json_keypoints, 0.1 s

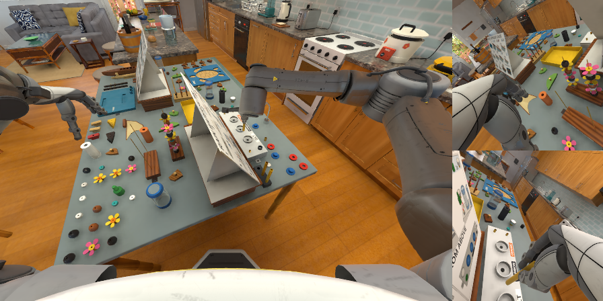R 680 -83 165, 21 -3 -98, 97 -13 21, 3, tips 17 40 134, 25 57 135, 7 60 135, -11 44 64. L 514 437 282, 0 0 -100, -100 0 0, 104, tips 9 10 133, 25 -112 135, 7 -113 135, -11 -113 131. Base. Head 0 50. Camera 132 2 601, 64 0 -77, 0 -100 0
{"right": {"points": [655.6, -79.2, 282.1, 669.2, -81.9, 162.4, 691.5, -84.9, 167.2], "thumb": [16.8, 39.8, 134.1], "index": [25.3, 57.5, 135.0], "middle": [6.8, 60.4, 135.4], "ring": [-10.7, 44.0, 64.3]}, "left": {"points": [514.1, 437.6, 402.2, 452.0, 437.4, 282.4, 575.7, 437.5, 282.1], "thumb": [8.8, 9.9, 133.1], "index": [24.9, -112.5, 134.8], "middle": [6.5, -112.5, 135.3], "ring": [-11.4, -113.1, 131.3]}, "base": [0.0, 0.0, 0.000], "head": [-0.001, 0.874]}

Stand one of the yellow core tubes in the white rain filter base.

{"right": {"points": [698.9, -64.0, 280.5, 722.3, -65.7, 162.4, 741.5, -67.0, 167.9], "thumb": [16.8, 46.8, 132.0], "index": [24.4, 54.7, 134.1], "middle": [6.5, 56.1, 133.5], "ring": [-10.7, 45.1, 61.3]}, "left": {"points": [514.2, 437.7, 402.0, 452.2, 437.6, 282.1, 575.9, 437.6, 281.9]}, "base": [0.1, 0.0, 0.000]}
